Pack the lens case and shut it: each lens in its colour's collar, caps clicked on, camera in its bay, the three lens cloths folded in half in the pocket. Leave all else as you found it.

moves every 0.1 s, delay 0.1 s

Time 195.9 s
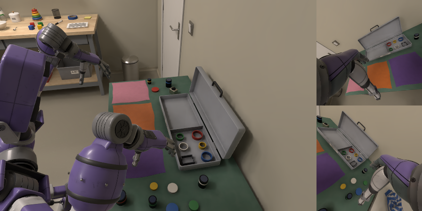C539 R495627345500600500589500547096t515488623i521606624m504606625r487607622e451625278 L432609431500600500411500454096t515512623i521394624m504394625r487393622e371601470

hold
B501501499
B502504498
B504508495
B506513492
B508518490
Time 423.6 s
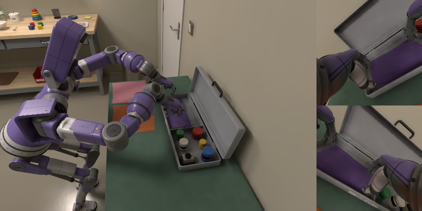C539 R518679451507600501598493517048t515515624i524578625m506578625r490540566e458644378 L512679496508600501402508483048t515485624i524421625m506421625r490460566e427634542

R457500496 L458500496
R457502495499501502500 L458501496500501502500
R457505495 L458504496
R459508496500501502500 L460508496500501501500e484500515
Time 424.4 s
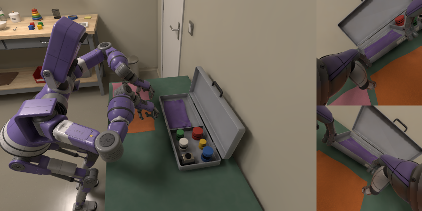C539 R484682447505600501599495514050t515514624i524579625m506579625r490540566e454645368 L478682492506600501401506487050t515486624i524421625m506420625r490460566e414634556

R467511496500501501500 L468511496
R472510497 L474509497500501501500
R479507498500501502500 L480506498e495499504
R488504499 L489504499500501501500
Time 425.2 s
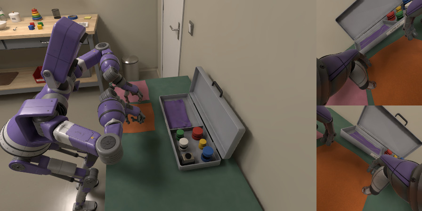C539 R467688445503600500599497512050t515514624i524579625m506579625r490540566e454648368 L462688491504600500401504489050t515486624i524421625m506420625r490460566e409636559

R500503500 L500503500
R500507500 L500507500
R500510500 L500511500
R500512500 L500512499
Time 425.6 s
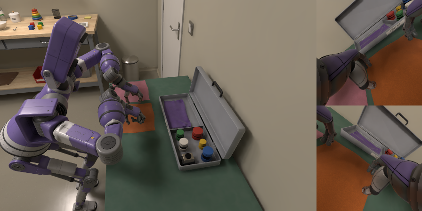C539 R467689446503600500599497512050t515514624i524579625m506579625r490540566e454649368 L462689491504600500401504489050t515486624i524421625m506420625r490460566e410637559

R500513500 L500512499
R500513500 L500513500
R500510500 L500510500
R500507500 L500507500
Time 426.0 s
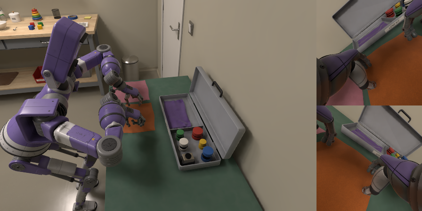C539 R467694446503600500599497512050t515514624i524579625m506579625r490540566e453652368 L462694490504600500401504489050t515486624i524421625m506420625r490460566e410640559

R500504500 L500503500
hold
hold
hold
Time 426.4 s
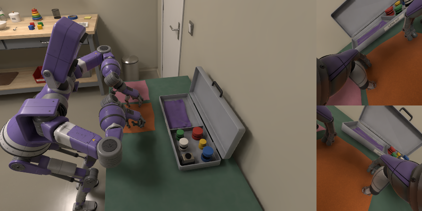C539 R467696446503600500599497512050t515514624i524579625m506579625r490540566e453653367 L462696490504600500401504489050t515486624i524421625m506420625r490460566e410641559

L500501500
R500502500 L500503500
R500504500 L500504500
R501505500 L501504500
R501504500 L501504500
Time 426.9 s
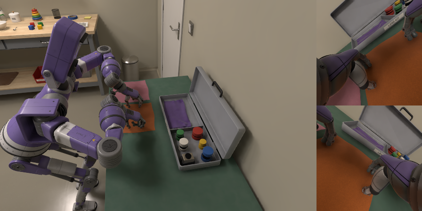C539 R467697446503600500599497512050t515514624i524579625m506579625r490540566e453653367 L462697491504600500401504489050t515486624i524421625m506420625r490460566e410642559

R500505500 L500505500
hold
L500505500t501499501
hold
Rt501501501
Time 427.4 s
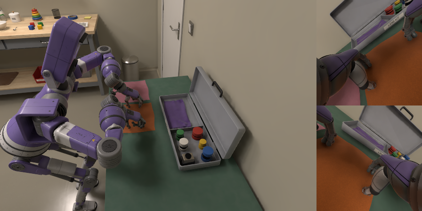C539 R467697446503600501599497512050t515514624i524579625m506579625r490540566e453654367 L462697490503600500401503489050t514486624i524421625m506420625r490460566e410642559

hold
Rt501507500i500494500m500495500 Lt501494500i500506500m500505500
Rt500512500i500489500m500489500 Lt501489500i500511500m500511500
Ri500488500m500488500 L500504500t501488500i500512500m500512500
R501504500t501500500i500488500m500488500 L501504501t501500500i500512500m500512500
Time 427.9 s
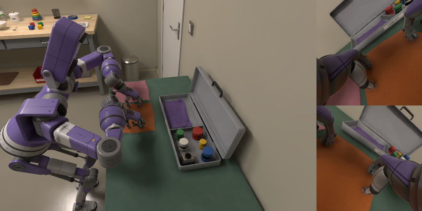C539 R467697446502600501599498512043t514515625i524573625m506574625r490540566e453654367 L462697490503600500401503489043t514485625i524426625m506426625r490460566e411642559

Rt501505499i499499500m500499500 L502504501t501495499i499501500m500501500
Rt502516497i499496498m500496498r500500498 L502503501t502484497i499504498m500504498r500500498
Rt501503500i500496500m500496500r500500501 Lt501497500i500504500m500505500r500500499
Rt501510499i500495499m500495499r500500499 Lt501491499i500505499m500505499r500500499
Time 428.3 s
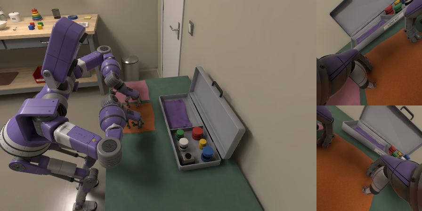C539 R467697446502600500599498512034t514516624i523565625m506565625r490540565e453654367 L462697490503600500401503489032t514482624i523435625m506434625r490460566e410642559

Rt502521496i499491498m500492497r500500498 Lt500501501i500498501m500499501r500500501
Rt501504500i500501500m500501500r500500501 L501503500t500499500i500499500m500499500
R502503500t501512498i500498500m500497500r500500501 Lt501489498i499504499m500505499r500500499
Rt502519495i499493498m499493498r500501498 Lt502478494i499511497m500511496r500500497
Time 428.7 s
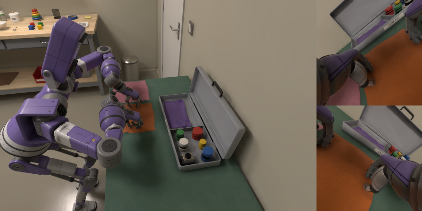C539 R467698446502600500599498512017t515525623i523557624m506558623r490540564e453654367 L462697490503600500401503489026t515478624i524437625m506437625r490460566e410642559

Rt503526492i498488496m499488495r500500497 L501504500t503471491i498513496m499513495
Rt502521493i498489497m500490496r500500497 Lt502478493i499510497m499510496r500500497
R500501500t501511496i499493498m500493498r500500497 L499501500i499508498m500507498r500500497
R500503500t499490505i502509503m501511505r500500504 L499502501
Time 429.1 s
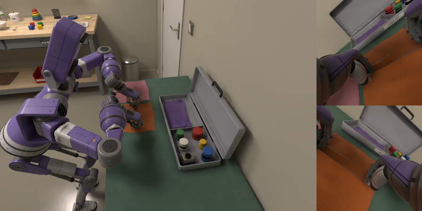C539 R467698446503600500599497512000t516543619i522552623m506549620r490541563e453654367 L462698490504600500401504489000t516460620i523447623m505448621r490460563e411643559

R500505500t499491505i502511503 L500503501t501490496i499507498m500506498r500500497
Rt499492504i502512503 L500504500t500494499i499506499m499504500
Rt499491503i502513503m500506502r500500501 Lt499498500i499504500m499503500r500499497
Rt499489503i502512503m500505502 L499505500t499499501i500503500m500502501
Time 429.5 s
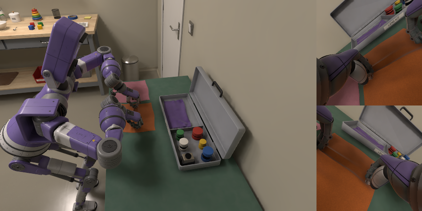C539 R467698446504600501599496512000t516541622i523555624m506557624r490541566e453654367 L462698490504600500401504488000t517460621i523448624m506449623r490460559e410643559

Rt499487504i502511503m500505502 Lt499500501i500502500
R500505500t498486504i502511503m500505502 L499505501t499501501i500501500m500501501r500499500
R500504499t498485504m500505503 Lt498502501r500499501
Rt498484503m500504502 L499504500t498503501i500501500r500500503
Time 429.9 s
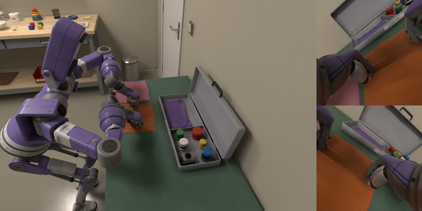C539 R467698446504600501599496512005t516540623i524560625m506560625r490541566e453654367 L462698490505600500401505488000t517462623i523449625m506450624r490458557e410643559

Rt498484503 Lm500500501r500501503
Rt498484503 Lt498503501r500501503
R499505500t498484503i501504501 Lr500501503
Rt498483503i500503501
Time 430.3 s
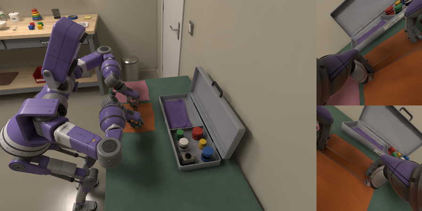C539 R468697446504600501599496512011t516537624i524564626m506561626r490541566e453654367 L462698490504600500401504489000t517463623i523449625m506450625r490459560e411643559

R498505499i500501500 Lt498503501r500500502
R498505499t498483502i499500500m501501500
Rt498483502i500499500 L499504500r500500501
R498504500t497483502i500497500 Lr500500501
Rt497483502i500497499m500499500
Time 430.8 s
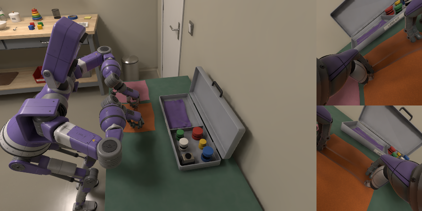C539 R468697446504600501599496512014t516534624i524565627m507562626r490541566e453654367 L462697490504600500401504489000t517463623i523449625m506450625r490459563e411642559

R497505499i500497499m499498499 Lr500500501
Ri500498499
R498505499t498486502
Rt498486502
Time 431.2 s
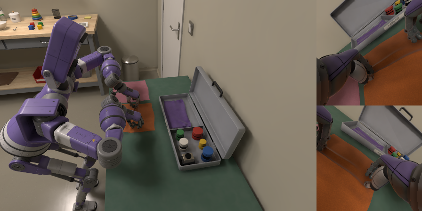C539 R468697446504600501599496512014t515532624i524561625m506561625r490541566e453654367 L462697490504600500401504489000t517463623i523449625m506451625r490459565e411642559

Rt498487502
hold
Rt499500501i500495500m500496500 L499503500t499499500i500501500m500501500
Rt500503500 Lt499495499i499503499m500503499r500500498
R498504499t500504500i499495500m500496500 Lt499492498i499505499m500504498r500500497
Rt500504500i499495500m500495500 L499504500i499505498m500505497
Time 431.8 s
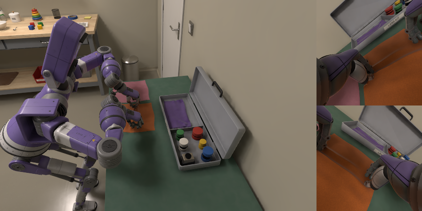C539 R467697446503600501599497512008t515534624i524557625m506558625r490541566e453654367 L462697490504600500401504489000t517462623i523450625m506450625r490459564e411642559

Ri500495500 Lt500492497i499505498r500500497
Rt500504500i500494500m500495500 Li499505498m499505498r500500497
Rt500505500i500494499m500495500
R501503500t499500500m500495500 Lr500499497
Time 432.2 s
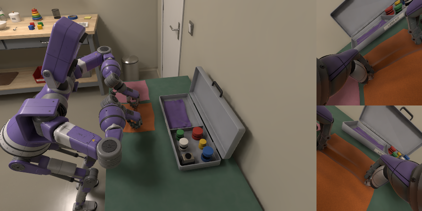C539 R467697446503600501599497512001t515536625i524551626m506553625r490541566e453654367 L462697490504600500401504489000t517462623i524451625m507451625r490459560e411643559

Rt500503499i500499500m500499500
Rt500508498i499497499m500498499r500500499 Lm500505498r500499498
Rt501513496i498495498m500497497r500500497 Lr500499498
Rt501515495i498495498m500496497
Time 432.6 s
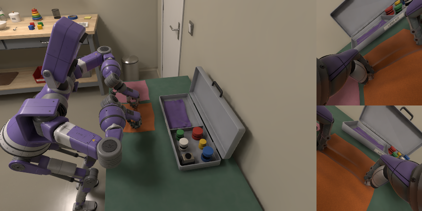C539 R467697446503600501599497512000t515537625i524548625m506549625r490540566e453654367 L462697490504600500401504489000t517462623i524451625m506451625r490458557e411643559

Rr500500497 Lr500499499
Rt501513496r500500497
Rr500500497
Rm499497499r500500497
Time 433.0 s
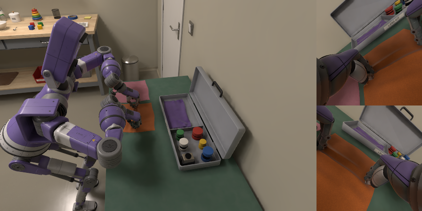C539 R467697446503600501599497512000t515539624i523547625m506547624r490541561e453654367 L462697490504600500401504488000t517462623i524451625m506451625r490457555e411643559

Rr500501497
Rr500501497
hold
Rr500501498 L499503500
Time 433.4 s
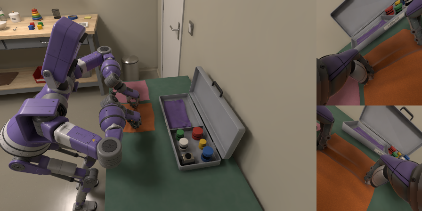C539 R467697446503600501599497512000t515539625i523547625m506547624r490542557e453654367 L462697490504600500401504488000t517462623i524451625m506451625r490457555e411643559

R502501499 L499501500
R502498499r500501499 L499499500
R501495500 L499496500
R500493500 L500493500
R500492500 L500492500
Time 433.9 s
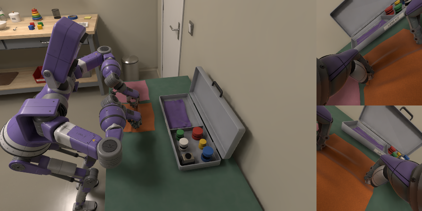C539 R467697445503600500599497512000t515541624i523548625m506547624r490543556e453653367 L462697490504600500401504489000t516460622i523452624m506454624r490457555e410642559

R500492500 L500492500
R500492500i499497498m500498498 L500492500
R500493501t500504499i500501500m501501500 L500492501
R500494500r500500501 L500493500
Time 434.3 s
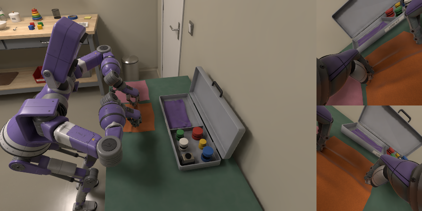C539 R467693445503600500599497512000t515541624i523548625m506548624r490543556e453651368 L462694490504600500401504489000t516460622i524452625m506454624r490457555e410641559

R500496500t500503499r500499503 L500495500
Rm499499500r500499503 Lm500501499
Rr500499503
Rm500499500 L500500500
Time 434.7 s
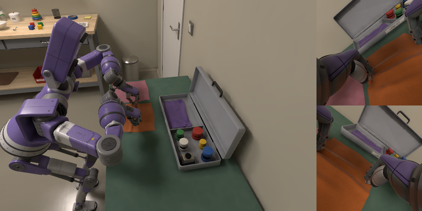C539 R467692446503600500599497512000t515541624i524550625m506549625r490542558e454650368 L462691490504600500401504489000t516460622i524452625m506454624r490457555e410640559

Rt500499499i500503500m501504500 L499501500t499499500i499501500m500499500r500499499
R501500500t500487501i501515502m501515502r500499503 L497501499t499501501i499500500m500498501r500500501
R502501500t500476501i501524501m501526502r500499505 L494503499r500501503
R503501500500500499500t500477500i500521500m500524500r500499505 L492503499r500502504
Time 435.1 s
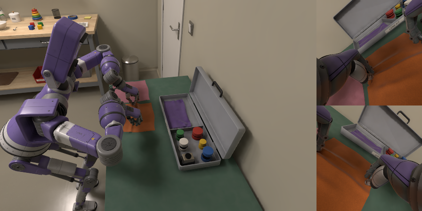C539 R467692446503600500599497512011t515533625i524559627m507559626r490541562e454650368 L461692490504600500401504489000t516461623i523451625m506452624r490457556e410640559

R503502500i499515498 L492504499t500499500i500501500r500501503
R503502500i499508499m499506499 L492504499r500501502
R503502500 L492505499
R503501500500500499500 L492506499t500499500
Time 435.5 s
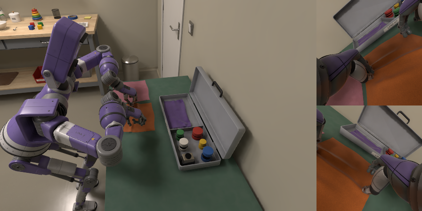C539 R469692446504600500599496512049t515515624i524579625m506579625r490540566e454651367 L458693490504600500401504489000t516461624i523451625m506452625r490459560e409641560

R503501500 L494505499
L496503499i500501499
L497502499t500498499
R501500500
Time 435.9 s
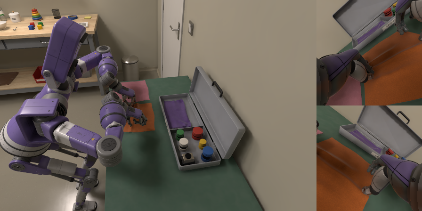C539 R470693446505600500599495512050t515514624i524579625m506579625r490540566e453651367 L456695490504600500401504489000t516461624i523451625m506452625r490459560e409642560

Lr500500501
hold
hold
Lt499501500i500499500m500498500
Lt499505501i501493501m500491501r500501503
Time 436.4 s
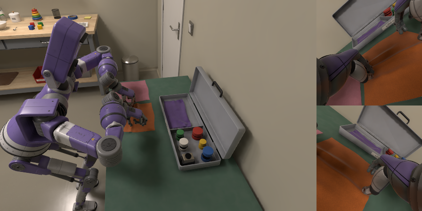C539 R470693446505600500599495512050t515514624i524579625m506579625r490540566e453651367 L455695489504600500401504489000t516461623i524450625m506452625r490459561e409642560

Lt499509501i501488501m501486501r500501505
Lt500509501i500487500m500487500
hold
Lr500500501
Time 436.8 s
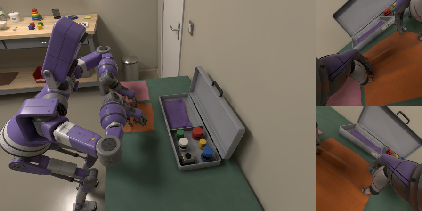C539 R470693446505600500599495512050t515514624i524579625m506579625r490540566e453651367 L455695489504600500401504489017t515469624i524438625m507437625r490460565e409642560

Li500499500
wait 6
L502497501t500504500i500496500m500496500
L504494501t500510500i500490500m500490500
L506491501t500514500i500486500m500486500
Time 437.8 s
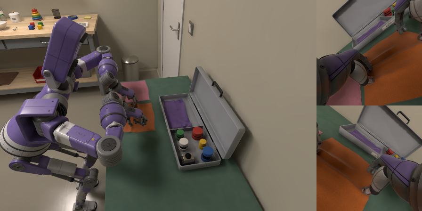C539 R470693446505600500599495512050t515514624i524579625m506579625r490540566e453651367 L456695490504600500401504489022t515472624i524435625m506435625r490460566e409642560

L508491501
L511494502
L513497502
L514499502
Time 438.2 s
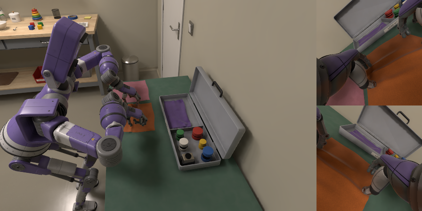C539 R470693446505600500599495512050t515514624i524579625m506579625r490540566e453651367 L459692490504600500401504489049t515485624i524421625m506421625r490460566e409640560

L513501502500500499500e503498497
L511501502
L507500501
L503500500
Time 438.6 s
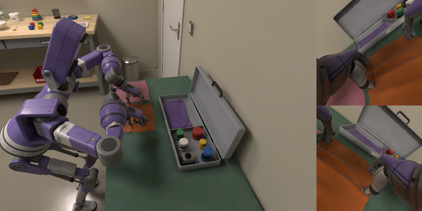C539 R470693445505600500599495512050t515514624i524579625m506579625r490540566e453651367 L464692491504600501401504489050t515486624i524421625m506421625r490460566e410640559

L501501500
hold
hold
hold
R497501500500501500500 L499501499500501501500
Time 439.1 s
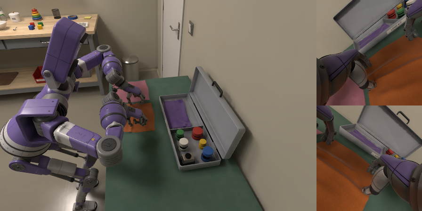C539 R470693446505600500599495512050t515514624i524579625m506579625r490540566e453651367 L465692491504600500401504489050t515486624i524421625m506421625r490460566e411640559

R493501500500502501500 L497503498500502501500
R489502500500503502500 L496505498500503502500
R488502500500503502500 L496507498500503502500
R489505500500503502500e502499505 L498508499500503502500
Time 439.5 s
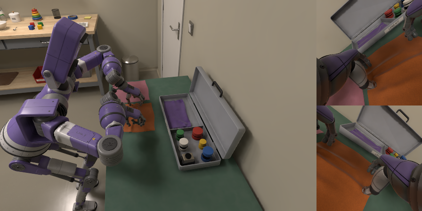C539 R467693446503600500600497509050t515514624i524579625m506579625r490540566e454652368 L464693490502600500400502492050t515486624i524421625m506421625r490460566e410640559

R491508501e502497504 L499508499
R495508501500501501500e501496503 L499506500
R498506500e500496502 L499505500
R500504500e500497500 L500503500
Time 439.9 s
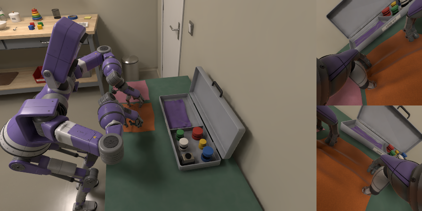C539 R464696446502600500600498507050t515514624i524579625m506579625r490540566e455651370 L463696490501600500400501494050t515486624i524421625m506421625r490460566e410642559

hold
hold
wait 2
R500502499 L500502500
R500503499 L500503500
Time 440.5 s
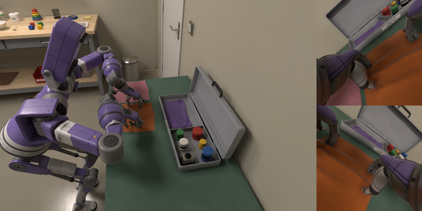C539 R464697446502600500600498507050t515514624i524579625m506579625r490540566e455650370 L463697490501600500400501494050t515486624i524421625m506421625r490460566e410642559

R500504500 L500504500
R500503500 L500503500
R500503500 L500504500
R500504500
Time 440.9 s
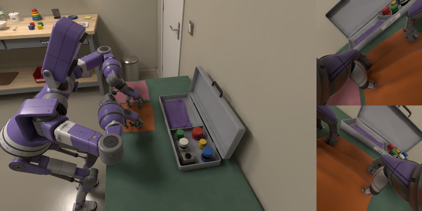C539 R464698446502600500600498507050t515514624i524579625m506579625r490540566e454651370 L463697490501600500400501494050t515486624i524421625m506421625r490460566e410643559

hold
R500503500
hold
Rt500499501
hold
Rt501499501m501500500
Rt500506500i500494500m500494500 L500503500t500494500i500505500m500505500
R500503500t500510500i500489500m500489500 Li500511500m500510500
Rt501510499i500496500m500496499r500500499 Lm500510500
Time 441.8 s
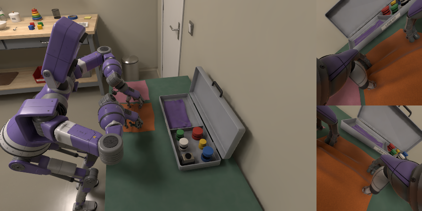C539 R464697446501600501600499507045t514516625i524576625m506576625r490540566e454651370 L463697490501600500400501494047t515485624i524423625m506424625r490460566e410643559

Rt502523495i499492498m500492497r500500497 Li500505500m500504500
R502502500t503533491i499488497m499488496 Lt501494500m500501500
Ri499488497r500500497 Lt502482497i499507498m500505498r500500498
R501501500t502515495i499491498m500492498r500500497 Lt503471494i498513497m499511497r500500497
